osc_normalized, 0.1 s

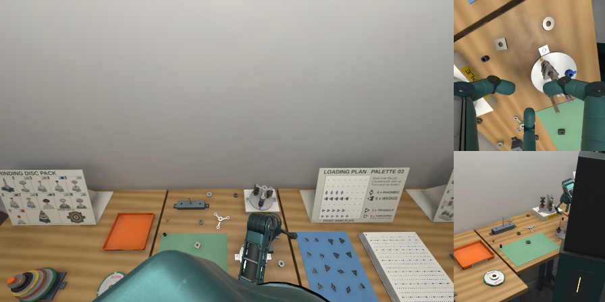R 355 141 961, -1 0 -100, -100 8 1, 46, tips 0 -32 137, 27 16 136, -27 16 136. Base. Head 50 46. Camera 82 62 1729, 45 53 -72, 76 -65 0

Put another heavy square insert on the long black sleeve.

[0.115, -0.039, -0.085, 0.003, -0.004, -0.037, 0.37, 0.000, 0.000, 0.000, 0.000, 0.000, 0.000, 0.000, 0.000, 0.000, 0.000, 0.000, 0.000, 0.000, 0.000]
